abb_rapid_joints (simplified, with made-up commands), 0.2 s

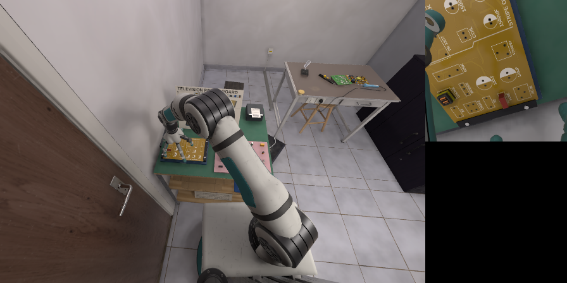R joints -38 52 83 1 46 -62, 543 387 106, -1 0 -100, -17 99 0, 155, tips 0 -85 147, 112 -37 130, 50 69 147, -50 70 147, -113 -37 129. Torso joints 761. Base. Camera 15 189 896, 58 -1 -82, -2 -100 0
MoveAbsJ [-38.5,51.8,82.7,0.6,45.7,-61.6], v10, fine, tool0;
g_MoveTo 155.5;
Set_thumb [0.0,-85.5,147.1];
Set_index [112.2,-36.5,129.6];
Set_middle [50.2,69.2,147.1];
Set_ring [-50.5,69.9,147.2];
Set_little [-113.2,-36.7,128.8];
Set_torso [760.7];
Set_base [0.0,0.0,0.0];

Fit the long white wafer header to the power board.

MoveAbsJ [-36.9,49.4,87.5,0.6,43.4,-62.6], v150, fine, tool0;
g_MoveTo 137.9;
Set_thumb [0.0,-75.5,146.1];
Set_index [112.4,-36.7,129.5];
Set_middle [44.2,61.2,146.1];
Set_ring [-44.5,61.9,146.2];
Set_little [-113.1,-36.6,128.9];
Set_base [0.1,0.1,0.0];
